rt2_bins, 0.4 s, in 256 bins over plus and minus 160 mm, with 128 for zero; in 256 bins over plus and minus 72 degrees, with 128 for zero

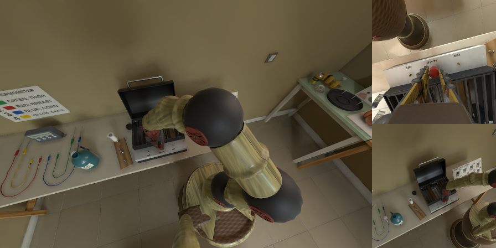R 395 238 179, 0 -1 -100, 26 96 -1, 28. Base. Camera 41 173 949, 51 -17 -85, -31 -95 0

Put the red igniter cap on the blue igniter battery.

0 128 128 120 128 128 128 255 128 128 128
